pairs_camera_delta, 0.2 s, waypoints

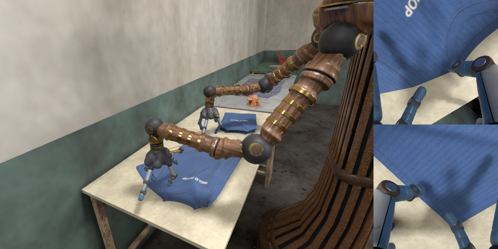R 162 44 1466, 5 92 39, -91 -12 41, 64, tips 0 -41 179, 146 0 158, 0 42 179, -146 0 157. L -121 268 992, 5 92 40, 88 14 -45, 64, tips 0 42 179, 144 0 159, 0 -42 179, -146 0 158. Base. Camera 1492, -6 -92 -39

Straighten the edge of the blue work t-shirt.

R: position x=-7 y=+35 z=+23 rotation rx=+0.0 ry=-0.4 rz=-0.3 grip=-1 thumb thumb_x=+0 thumb_y=+0 thumb_z=+0 index index_x=+0 index_y=+0 index_z=+0 middle middle_x=+0 middle_y=+0 middle_z=+0 ring ring_x=+0 ring_y=+0 ring_z=+0 | L: position x=-7 y=+33 z=+20 rotation rx=+0.6 ry=-0.6 rz=+1.5 grip=-1 thumb thumb_x=+0 thumb_y=+0 thumb_z=+0 index index_x=+2 index_y=+0 index_z=-1 middle middle_x=+0 middle_y=+0 middle_z=+0 ring ring_x=+0 ring_y=+0 ring_z=+0
